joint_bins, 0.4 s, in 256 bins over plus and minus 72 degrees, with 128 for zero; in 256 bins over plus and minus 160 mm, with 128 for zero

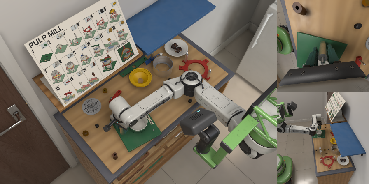R joints 14 79 -91 99 79 -91 162, 821 265 81, 0 0 -100, 98 22 0, 34. Torso joints 398. Base. Camera 341 601 1359, 39 -36 -85, -68 -74 0

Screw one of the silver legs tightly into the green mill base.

128 130 126 128 130 131 76 92 129 128 128 128
